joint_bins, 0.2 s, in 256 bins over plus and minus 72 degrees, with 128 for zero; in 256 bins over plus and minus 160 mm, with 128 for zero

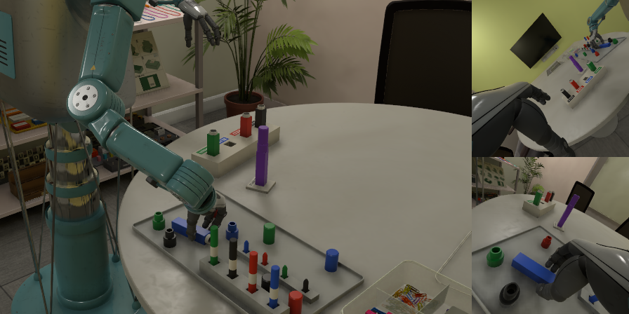R joints -36 19 75 68 83 -93 -88, -10 -556 30, -3 26 -97, 99 14 0, 36, tips 15 21 124, 21 72 125, 4 72 125. L joints 62 25 -60 88 90 -60 -41, 479 -11 234, 1 -26 -97, -4 97 -26, 96, tips 15 12 123, 21 -106 124, 4 -106 125. Torso joints 351. Base. Camera -721 -1360 747, 64 63 -45, 71 -70 2

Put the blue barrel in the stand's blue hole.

128 128 128 127 128 129 127 94 128 128 128 128 128 128 128 128 128 128 128 128 128 128 128 128 255 128 128 128 128 128 128 128 128 128 128 128 128 128
